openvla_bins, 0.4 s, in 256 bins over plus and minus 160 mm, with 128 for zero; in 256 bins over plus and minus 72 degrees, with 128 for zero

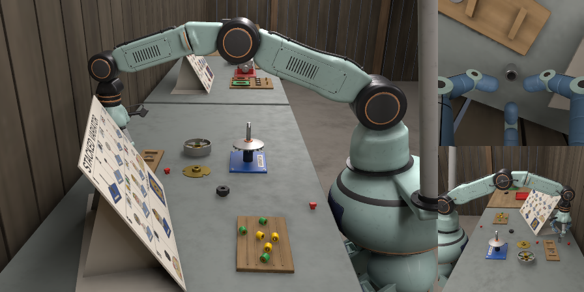R -289 27 1151, 1 93 37, -9 37 -93, 34, tips 0 -25 133, 22 12 133, -22 13 132. Base. Camera 512, 0 -93 -37

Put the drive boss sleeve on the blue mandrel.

128 157 139 128 128 129 61 128 128 128 128 128 128 128 128 128 128 128 128
